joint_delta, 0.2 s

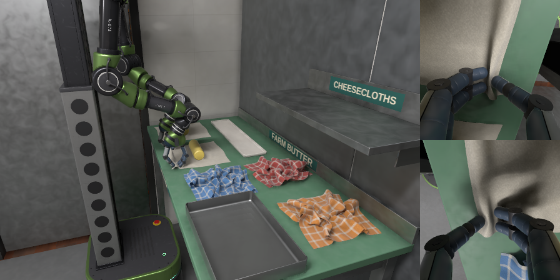R joints -4 -18 86 3 -108 4, 233 -206 816, 0 0 -100, 100 0 0, 13, tips 0 -16 145, 12 14 146, -12 14 146. L joints -46 -3 72 28 -99 43, 239 -15 815, 0 0 -100, -100 0 0, 5, tips 0 11 143, 12 -12 145, -12 -12 145. Torso joints 827. Base. Camera 36 -1312 1393, 28 88 -39, 95 -31 -1

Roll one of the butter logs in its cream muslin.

R500501495500504499489t500508497i500494498m500494498 L500500499500500500495t500496498i500504499m500504499 B500500500
